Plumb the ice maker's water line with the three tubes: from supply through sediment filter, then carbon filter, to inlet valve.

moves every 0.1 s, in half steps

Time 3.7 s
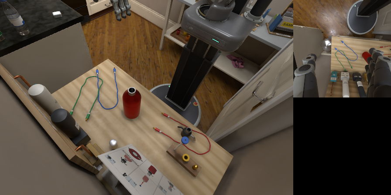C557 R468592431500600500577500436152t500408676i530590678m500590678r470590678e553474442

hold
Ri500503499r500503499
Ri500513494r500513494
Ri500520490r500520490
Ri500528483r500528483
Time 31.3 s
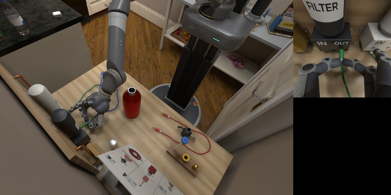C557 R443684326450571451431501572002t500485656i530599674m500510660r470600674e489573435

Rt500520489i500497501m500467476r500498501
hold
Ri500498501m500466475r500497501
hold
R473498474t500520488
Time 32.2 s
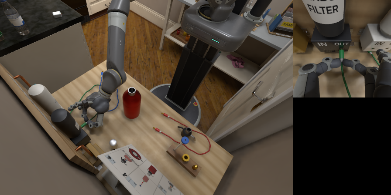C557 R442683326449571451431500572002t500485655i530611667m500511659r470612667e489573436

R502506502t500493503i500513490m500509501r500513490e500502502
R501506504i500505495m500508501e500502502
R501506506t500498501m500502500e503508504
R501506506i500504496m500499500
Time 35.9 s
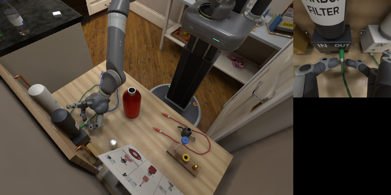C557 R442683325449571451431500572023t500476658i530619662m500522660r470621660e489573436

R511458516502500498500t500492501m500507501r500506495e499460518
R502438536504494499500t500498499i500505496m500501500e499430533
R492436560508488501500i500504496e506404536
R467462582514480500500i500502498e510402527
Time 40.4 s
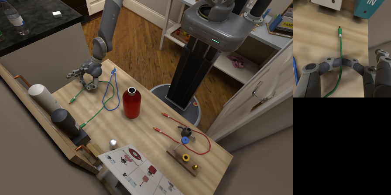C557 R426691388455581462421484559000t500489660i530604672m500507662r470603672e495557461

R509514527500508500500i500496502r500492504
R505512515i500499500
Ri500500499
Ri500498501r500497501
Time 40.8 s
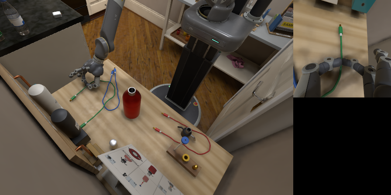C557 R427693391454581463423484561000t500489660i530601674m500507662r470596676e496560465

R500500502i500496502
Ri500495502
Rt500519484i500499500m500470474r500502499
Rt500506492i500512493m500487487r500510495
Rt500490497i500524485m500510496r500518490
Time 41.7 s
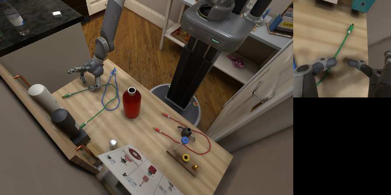C557 R427693391454581463423484561030t500473659i530622659m500526660r470623659e497559465

hold
Rr500502498
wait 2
R500498500
R500484500
R500462500
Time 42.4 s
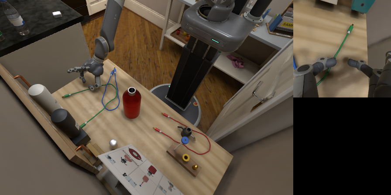C557 R427692391454581463423484561030t500472658i530624657m500526660r470623659e497558465

R500448500
R502444498
R502456498
R500478500
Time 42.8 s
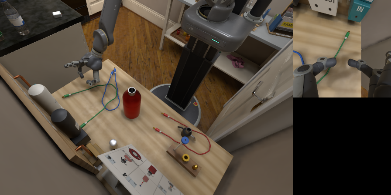C557 R427681391454581463423484561030t500472658i530624657m500526660r470623659e498547464

R500492500
hold
R500498500
hold
hold
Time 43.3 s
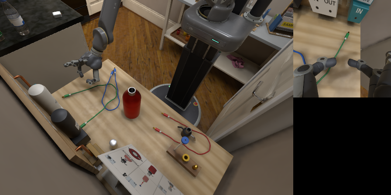C557 R427680391454581463423484561030t500472658i530624657m500526660r470623659e498546463

hold
R477502482495514505500e498536512
R453508461487530508500
R443514449486536511500
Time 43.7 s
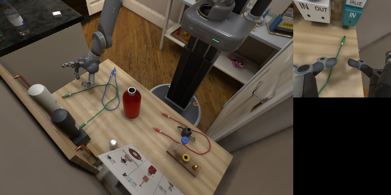C557 R420681386446577466433485573030t500472658i530624657m500526660r470623659e497553465

R441514447488538514500
R452514455490532514500
R467514469492522511500
R481508485495512507500
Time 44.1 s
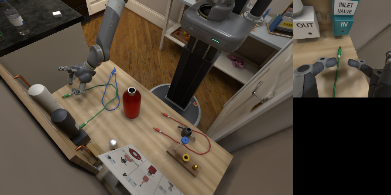C557 R410684378434570473450486585030t500472658i530624657m500526660r470623659e495570461

hold
hold
hold
R480508487500502502500t500504499m500496500r500502498
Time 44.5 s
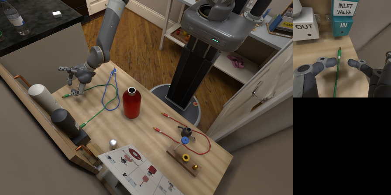C557 R410684378434570473451486586030t500472658i530624657m500526660r470623659e495572461

R461518474499506504500t500505499m500495500
R467532475499504504500t500505500m500495500
R484540488501502504500m500495500e501550480
R493538497t500503500m500495500e507544493
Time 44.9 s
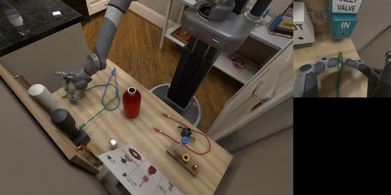C557 R403691373431568475454485587019t500477658i530624657m500520660r470622659e494580454

R498530500t500503500m500495500
R500518500t500504499m500495500
R502510500t500504500m500495500
Rt500504500m500495500
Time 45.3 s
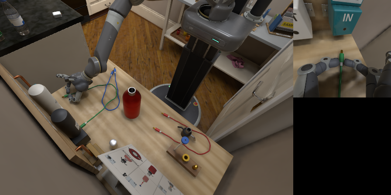C557 R403695373431568475454485587010t500481658i530624657m500514660r470622659e495585453

R500500500t500504500m500495500
Rt500500499m500499499
Rt500507495i500497503m500488492r500501499
Rt500514490i500494505m500477483r500497502
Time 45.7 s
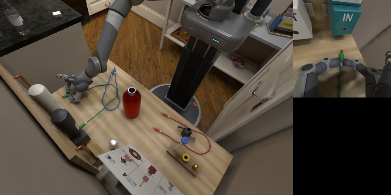C557 R403695373431568475454485587008t500482658i530624657m500513660r470622660e495585453

Rt500516490i500493506m500474482r500494505
R500500500t500516490i500492506m500474483r500492506
Rt500513492i500492506m500479487r500493505
Rt500509495i500495503m500486492r500496503
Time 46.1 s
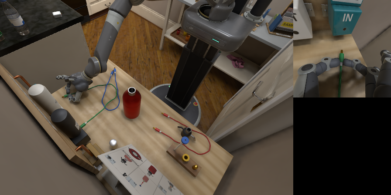C557 R403695373431568475454485587007t500482658i530614665m500512660r470608670e495585453

Rt500503498i500502499m500495497r500504497
Rt500499500i500505496m500501500r500508495
Rt500498500m500502500
Rt500496500m500504500
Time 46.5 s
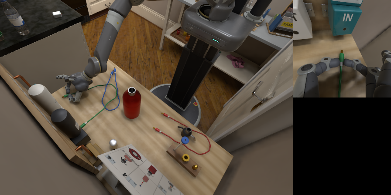C557 R403695373431568475454485587009t500481658i530617663m500514660r470613666e495585453

Rr500501499
Rt500497500r500498502
Rt500497500i500501500
Rr500499501
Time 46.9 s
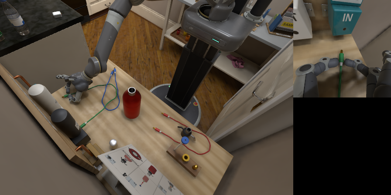C557 R403695373431568475454485587015t500478657i530619662m500516660r470613667e495585453

R500498500r500502499
hold
R502498502t500501501i500501499m500501500r500504497
Rt500502501i500503497r500507494
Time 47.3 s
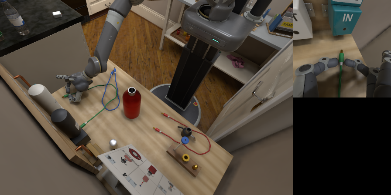C557 R404695373431568475454485587016t500477658i530619662m500517660r470615665e495585453

Ri500504496m500501500r500508494
Rt500502500i500504496m500501500
Ri500503497r500505495
Rr500504496
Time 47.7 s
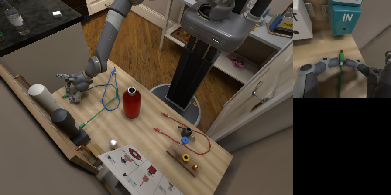C557 R404695374431568475454485587015t500479658i530623658m500518660r470622660e495585453

Rt500504500i500502499m500495500
Rt500505500
R502502500t500505500m500495500
Rt500504500i500499501m500495500
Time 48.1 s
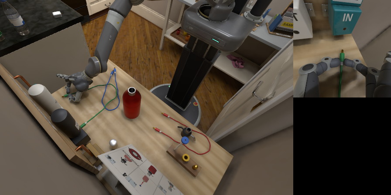C557 R404695373431568475454484587008t500483658i530625656m500514661r470624657e495585453

Rt500502498m500494497r500500501
Ri500497502m500493496r500497503
Rt500504497i500496503m500491495r500495505
R500502500t500505497i500496503r500493505
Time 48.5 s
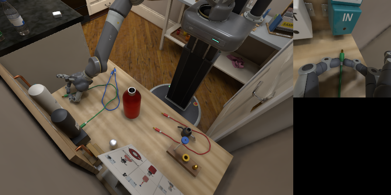C557 R404695374431568475454484587007t500483658i530622659m500513660r470622659e495585453

Rt500506497i500494505m500490495r500496504
Rr500497502
Rt500507496i500494504m500489494r500496503
hold
R500500500t500508496i500497502m500487493r500496503
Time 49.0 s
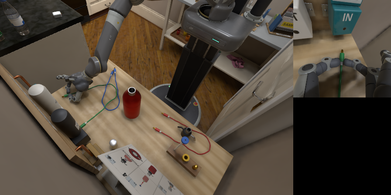C557 R404695374431568475454485587007t500483658i530614665m500513660r470615665e495585453

hold
R500498500i500498502m500486492r500498502
R500496500
R500494500t500509495i500498502m500484491r500498501
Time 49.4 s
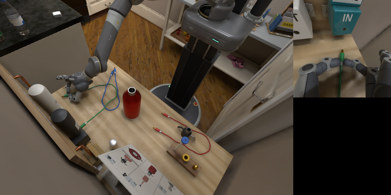C557 R404694374431568475454484587007t500483658i530612667m500513661r470613667e495584453

R500494500t500510494i500498502r500501499
R500494500i500497501m500483490r500501499
R500494500t500511494i500499500r500498501
Ri500499500m500482489
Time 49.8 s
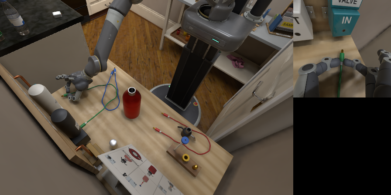C557 R404693374431568475454484587007t500483658i530610668m500513661r470611668e494583454

R502496500t500512493i500499501m500481488r500497502
R502494500i500498502m500480488r500497502
R500490500
R500472502t500513492i500497501m500479487r500497501
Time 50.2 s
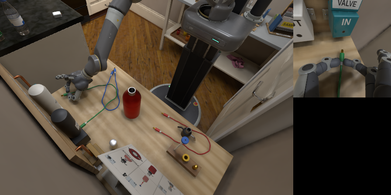C557 R404691374431568475454485587007t500483659i530608670m500513661r470608670e494582454

R501452504498498498500
R498440511495486495500t500514491i500498501m500478485r500498501
R492440515492474491500
R485464517490468489500t500515490i500498501m500476484r500498501e503444518
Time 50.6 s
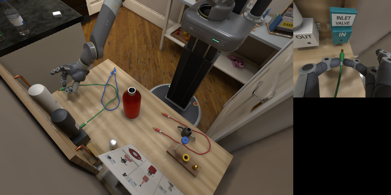C557 R403679376438569464442490581007t500483658i530606671m500513661r470606671e494569459

R482490513490464487500
R479502508490466489500
R475508494493476493500t500516490i500499501m500475483r500499501
R475518482497488494500t500517489i500498501m500474482r500498501
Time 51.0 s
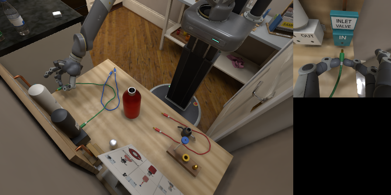C557 R398680375452570448426500568007t500483659i530604672m500513661r470604671e493565454

R480516479
R488506486500500500500i500498501m500473481r500498502
R493500495
Rt500518488i500498501m500472480r500498501
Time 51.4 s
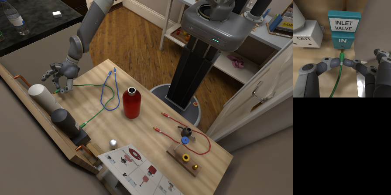C557 R396682373452570447426500567007t500483659i530602673m500513661r470602673e491566448

R500500498t500519487m500471479
Ri500497502m500471478
Rt500520487m500470478r500498501
hold
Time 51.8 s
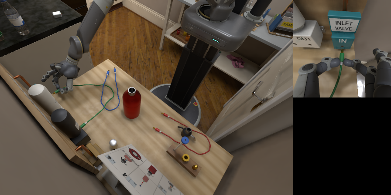C557 R396682373452570447426500567007t500483659i530599674m500513661r470599674e491566448

Rt500520486i500498501m500469477r500497501
R500500498t500521486i500498501m500468476r500498501
R497500494502498498500
R494498491505498495500t500521485i500498501m500467475r500498501
R492496491
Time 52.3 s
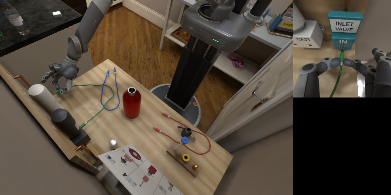C557 R395682372454572448425500567007t500483659i530597675m500513661r470597675e490565443

R493496493
R495500497502500500500
R495500495
R495500493i500498501
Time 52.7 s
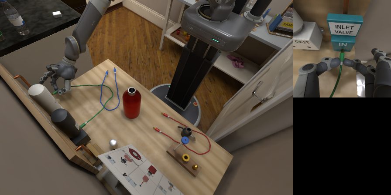C557 R394682371454573449425500567007t500483659i530596676m500513661r470596676e489564440

R495500493
R497498494
hold
hold
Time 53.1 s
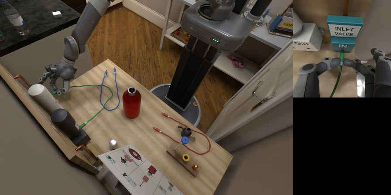C557 R393681370454573449425500567007t500483659i530595676m500513661r470595676e489564439

hold
hold
hold
R495500495
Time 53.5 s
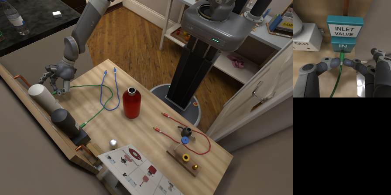C557 R393681370454573449426500567007t500483659i530595677m500513661r470595676e489564439

R492500491
R490500489
R490498487
hold
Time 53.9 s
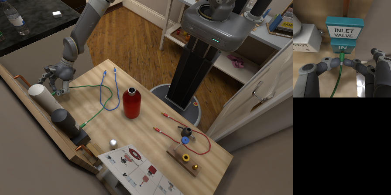C557 R392682369454573449425500567007t500483659i530595677m500513661r470595676e489564437

hold
hold
hold
R497500494t500512493m500482489
Rt500500499m500499500
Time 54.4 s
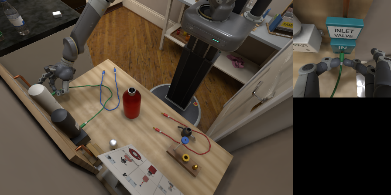C557 R392682369454573449425500567007t500483659i530595677m500513661r470595676e489564437

R499500496t500498500m500501500
R502500498t500497500m500503500
R505506505t500496500m500504500
R508512511t500497500
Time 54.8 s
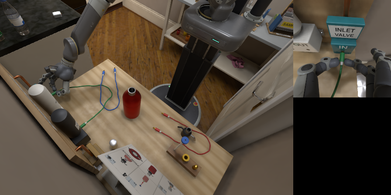C557 R393682369454573449425500567012t500480659i530595677m500516661r470595676e489565437

R508514513i500504498m500503500r500504498
R508514511t500501500i500516491m500501500r500515492
R505508505i500519489m500500499r500520488
Rt500502499i500519488r500519488
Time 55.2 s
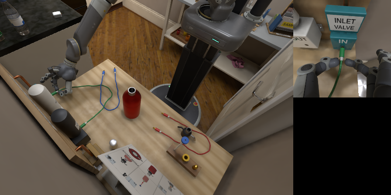C557 R394685371454573449425500567014t500480659i530607670m500517661r470608669e489567440

Ri500515489r500515489
Ri500511491
Rt500504500i500508494m500496500r500507495
R500498500t500505500m500495500
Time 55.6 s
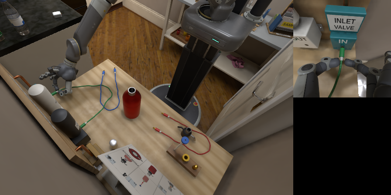C557 R394685371454573449425500567010t500482658i530624657m500515660r470624658e489567440

R502498498m500495500
R500498498t500504500m500495500
Rt500504500m500495500
R498498498t500504500m500500499
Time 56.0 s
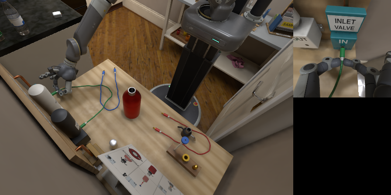C557 R394685371454573449425500567003t500485659i530625657m500512661r470625657e489567440

R495496497t500507495i500497503m500487492r500497503
R491496493t500515490i500493506m500475483r500493506
R490496489t500520486i500493506m500467475r500493506
R489496486t500519487i500492506r500492506
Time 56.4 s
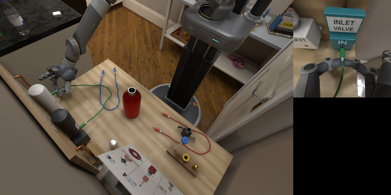C557 R393684371454573449425500567000t500488656i530619662m500511659r470619662e489567439

R489496484i500492506m500468478r500492506
Rt500518489i500492506r500492506
R488496486i500492505r500492505
Ri500492505r500492505
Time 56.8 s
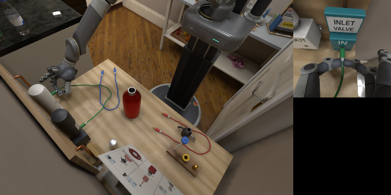C557 R393684371454573449425500567000t500488656i530609669m500511658r470609669e489567439

R489496484i500492505r500492505
Ri500492505r500492505
R489494486r500493504
R489492484r500496502
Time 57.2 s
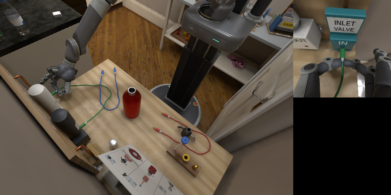C557 R393684370454573449425500567000t500488656i530600674m500511658r470600674e489567439

R490490479i500499500
R488488476r500498500
R485490472i500499500
R481488471i500497501m500469479r500497501
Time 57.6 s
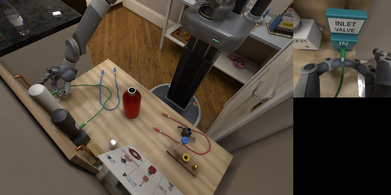C557 R394684370454573449425500567000t500488655i530599675m500511658r470597675e489566438

R478488467r500497501
R476488463i500497501
R475486461i500498501m500469480
R475486461m500469481
hold
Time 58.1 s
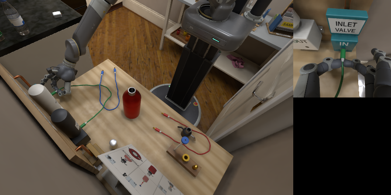C557 R393684369454573449425500567000t500488654i530595676m500511657r470594676e489567437

R473486462i500499500
hold
hold
hold
R473488462
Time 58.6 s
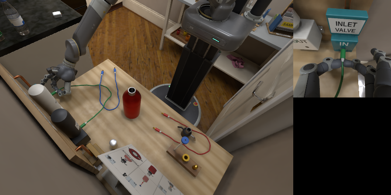C557 R393684369454573449425500566000t500488654i530594676m500511656r470594676e489567438

R473488462
R472490464
hold
hold
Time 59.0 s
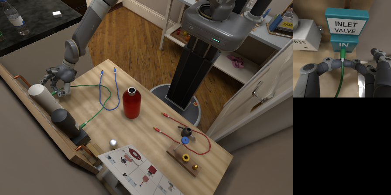C557 R393685369454573449425500566000t500488654i530594676m500511656r470594676e489568437

R476488467
hold
hold
R484488476t500514493i500503499m500473484r500503499
R491488485t500501499i500514493m500490495r500513493
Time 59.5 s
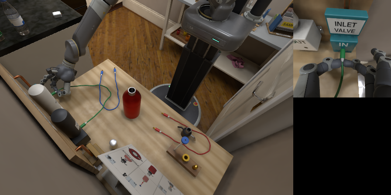C557 R393685369454572449425500566000t500487654i530595676m500511657r470595676e489568438

R497488492t500486504i500522487m500511502r500525485
R504486497t500481503i500518489m500520503r500521487
R512470500t500480504i500516489m500522503r500515490
R520452509t500488502i500511491m500519503r500509492
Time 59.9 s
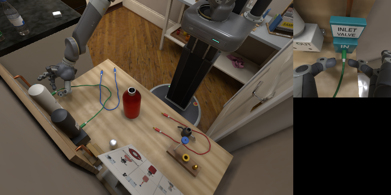C557 R394680369454573449425500566036t500470658i530620661m500529660r470620661e489564440

R540434508504500499500t500495501i500508494m500506501r500506495
R562426498506500499500t500499500m500499500
R582426478508498501500
R596434466510498500500t500501500
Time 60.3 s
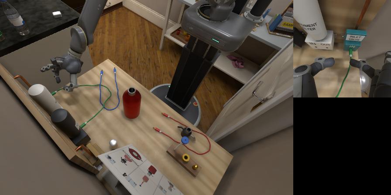C557 R409664368453575453425495566041t500467658i530624657m500531660r470625657e492545447

R603442459510498500500
R606446454512498500500
R608450454512498500500e523420468
R608454454512500500500e526422463
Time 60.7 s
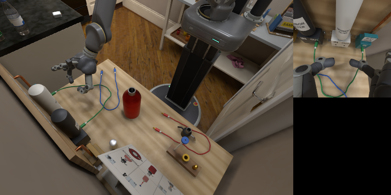C557 R432653358452578459425489566039t500468658i530625657m500530660r470625657e498527444

R610458455512500498500e527428453
R610462455512500498500
R612464455512500498500
R614468457512500498500
